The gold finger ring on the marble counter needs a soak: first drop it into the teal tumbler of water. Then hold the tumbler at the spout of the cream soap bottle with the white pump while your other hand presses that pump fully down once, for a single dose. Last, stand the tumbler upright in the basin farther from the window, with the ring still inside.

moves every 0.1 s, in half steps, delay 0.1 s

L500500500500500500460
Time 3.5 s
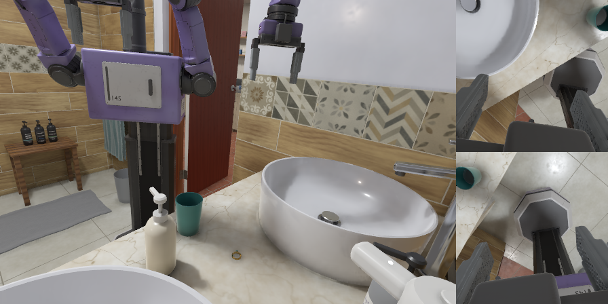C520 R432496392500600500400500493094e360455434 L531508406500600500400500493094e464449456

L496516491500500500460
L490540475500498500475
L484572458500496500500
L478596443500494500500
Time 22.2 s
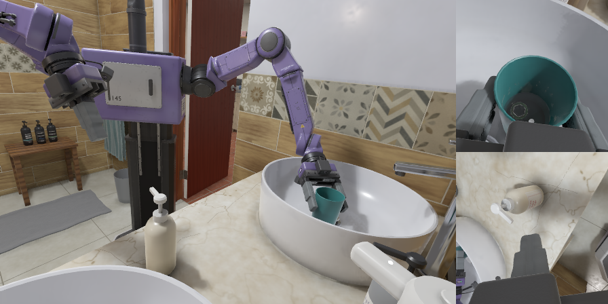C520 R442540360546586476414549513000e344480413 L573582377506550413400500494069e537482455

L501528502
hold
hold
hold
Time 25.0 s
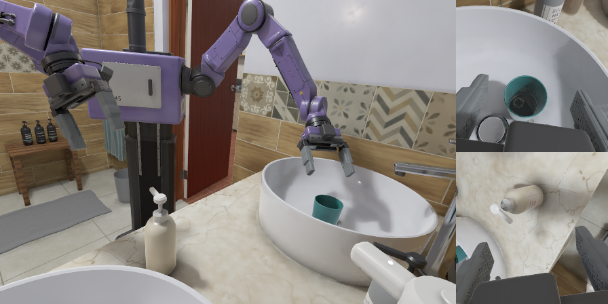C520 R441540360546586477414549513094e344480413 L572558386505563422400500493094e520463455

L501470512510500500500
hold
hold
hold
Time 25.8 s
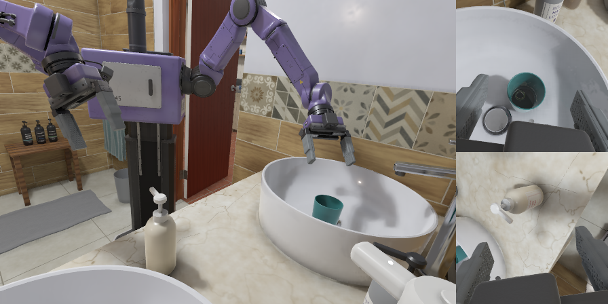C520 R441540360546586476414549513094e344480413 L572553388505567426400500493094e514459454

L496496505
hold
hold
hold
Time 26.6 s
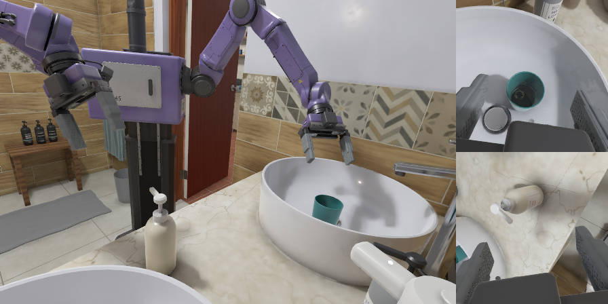C520 R441540360546586477414549513094e344480413 L572552388505567426400500493094e513458454

hold
hold
hold
hold
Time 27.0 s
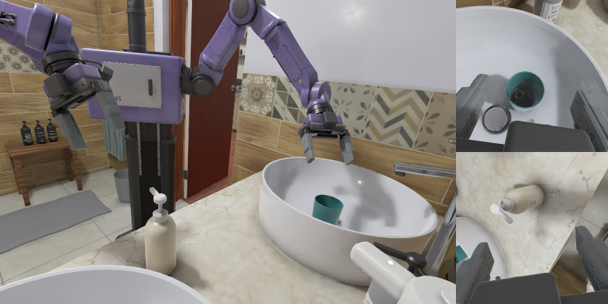C520 R441540360546586476414549513094e344480413 L572552388505567426400500493094e513458454

hold
hold
hold
hold
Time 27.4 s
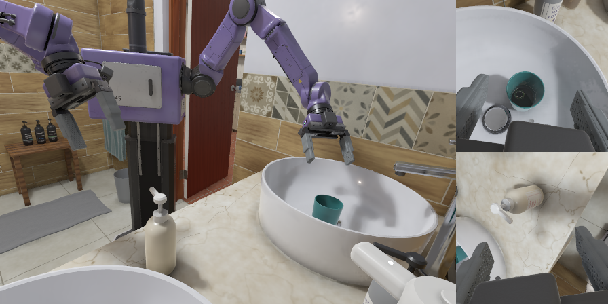C520 R441540360546586476414549513094e344480413 L572552388505567426400500493094e513458454

hold
hold
hold
hold
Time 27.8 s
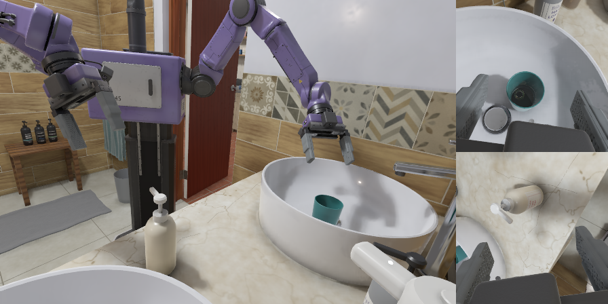C520 R441540360546586476414549513094e344480413 L572552388505567426400500493094e513458454

done
